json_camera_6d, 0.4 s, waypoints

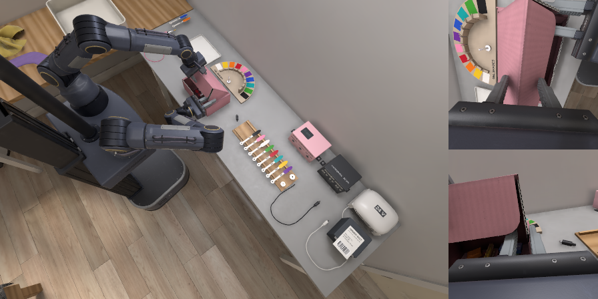R -61 -257 1108, 83 -50 26, 55 80 -23, 20. L -121 -363 1080, 19 19 96, -77 64 3, 52. Base. Camera 1063, 0 -34 -94
{"right": {"position": [-0.061, -0.257, 1.108], "rotation": [0.089, -0.337, -0.937, 0.554, 0.798, -0.235], "gripper": 0.020}, "left": {"position": [-0.121, -0.363, 1.080], "rotation": [0.612, 0.743, -0.271, -0.767, 0.641, 0.026], "gripper": 0.052}, "base": [0.000, 0.000, 0.000]}

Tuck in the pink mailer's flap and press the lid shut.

{"right": {"position": [-0.089, -0.240, 1.097], "rotation": [0.214, -0.415, -0.884, 0.549, 0.800, -0.243], "gripper": 0.020}, "left": {"position": [-0.120, -0.363, 1.082], "rotation": [0.614, 0.741, -0.271, -0.765, 0.643, 0.026], "gripper": 0.051}, "base": [0.000, 0.000, 0.000]}
